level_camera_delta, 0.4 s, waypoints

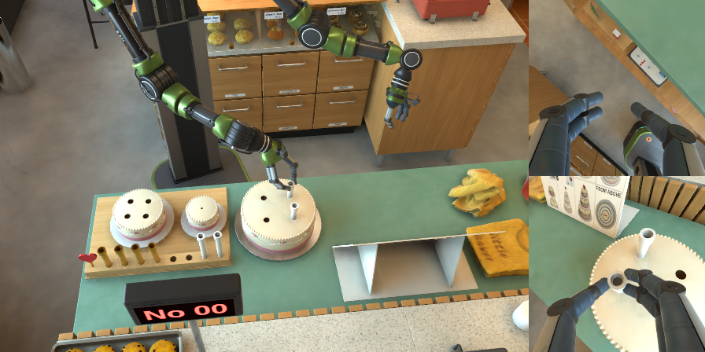R 71 1213 954, 46 74 -49, -73 0 -69, 17, tips 0 -17 145, 12 18 146, -12 15 146. L 475 1240 1268, 15 98 -9, -71 4 -71, 38, tips 0 28 146, 12 -27 147, -12 -27 147. Base. Camera 2169, -1 78 63, 100 1 0

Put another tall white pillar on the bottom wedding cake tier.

R498488502500500500504t500498500i500502500m500502500 L501500500500500500501t500500500i500499500m500499500 B500500500
